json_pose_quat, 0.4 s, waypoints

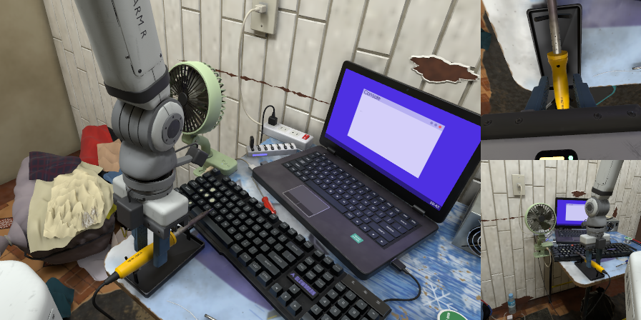R 242 325 50, -9 -9 -99, 71 -71 0, 35. Camera 315 -42 480, 13 81 -58, 99 -13 5
{"arm": {"position": [0.242, 0.325, 0.050], "rotation": [0.023, 0.922, 0.381, -0.056], "gripper": 0.035}}

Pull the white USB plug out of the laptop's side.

{"arm": {"position": [0.249, 0.333, 0.087], "rotation": [0.011, 0.913, 0.406, -0.048]}}
